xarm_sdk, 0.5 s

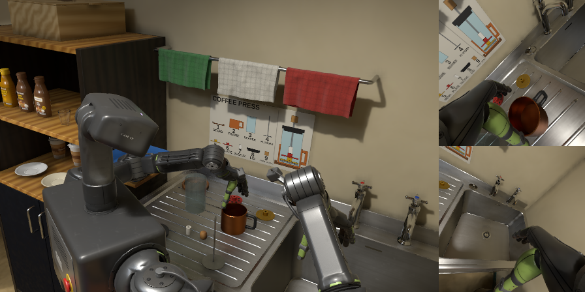R 437 -243 288, 0 0 -100, 100 0 0, 96, tips 15 -12 123, 21 106 124, 4 106 125, -13 107 122, -28 104 102. L 562 226 125, 0 0 -100, -98 -21 0, 96, tips 15 12 123, 21 -106 124, 4 -106 125, -13 -107 122, -28 -104 102. Base. Camera -173 -671 832, 54 74 -40, 82 -57 4
right.set_servo_cartesian([437.4, -242.5, 287.6, -179.9, 0.0, 90.0])
right.set_gripper_position(850)
right.move_thumb(15.0, -12.0, 123.1)
right.move_index(21.1, 105.6, 124.2)
right.move_middle(4.0, 106.3, 125.3)
right.move_ring(-12.5, 106.7, 121.6)
right.move_little(-28.1, 104.4, 102.2)
left.set_servo_cartesian([561.8, 226.2, 124.8, -179.8, -0.2, -77.7])
left.set_gripper_position(850)
left.move_thumb(15.0, 12.0, 123.1)
left.move_index(21.1, -105.7, 124.2)
left.move_middle(4.0, -106.2, 125.3)
left.move_ring(-12.6, -106.9, 121.5)
left.move_little(-28.1, -104.4, 102.2)
base.move(0.0, 0.0, 0.0)

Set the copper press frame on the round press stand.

right.set_servo_cartesian([437.5, -242.8, 287.4, -179.9, 0.0, 90.0])
left.set_servo_cartesian([561.4, 225.9, 109.8, -179.7, -0.2, -77.7])
